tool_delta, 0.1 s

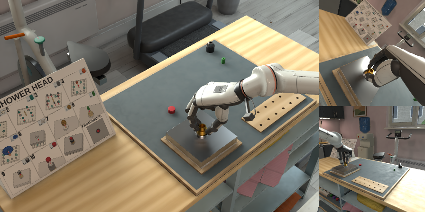R 143 1052 998, -13 99 6, -92 -14 36, 19, tips 27 46 176, 33 86 177, 8 87 177, -14 61 79, -31 60 72. Base. Camera 2008, 0 69 72, 100 0 0

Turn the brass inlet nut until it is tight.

R500500504501500500487t497503499i500503501m501499500r500499502l501499501 B500500500
